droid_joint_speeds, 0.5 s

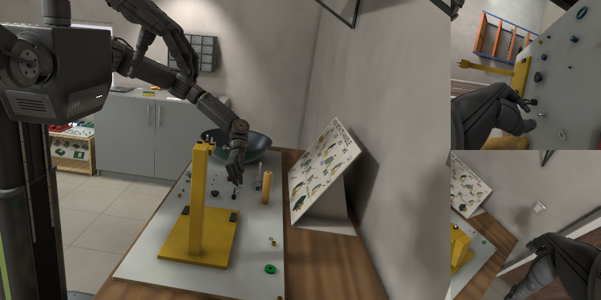R joints 4 119 21 121 104 -65 41, 432 -307 465, 0 0 -100, 100 0 0, 81, tips 13 -10 103, 18 89 104, 3 90 105, -11 90 102, -24 88 86. L joints 60 51 -89 71 140 -51 -136, 534 226 52, 42 -29 -86, 39 92 -12, 7, tips 12 -25 105, 13 -53 105, 6 -36 62, -9 -33 56, -18 -33 50. Torso joints 785. Base. Camera 609 -833 538, -12 94 -33, 99 15 8

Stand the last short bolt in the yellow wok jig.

[0.00, 0.00, 0.00, 0.00, 0.00, 0.00, 0.00, 0.00, 0.000, 0.000, 0.000, 0.000, 0.000, 0.000, 0.000, 0.000, 0.000, 0.000, 0.000, 0.000, 0.000, 0.000, 0.000, -0.01, -0.08, 0.02, -0.15, -0.01, -0.18, -0.12, 0.92, 0.000, 0.000, 0.000, 0.000, 0.000, 0.000, 0.000, 0.000, 0.000, 0.000, 0.000, 0.000, 0.000, 0.000, 0.000, 0.000, 0.000, 0.000, 0.000]
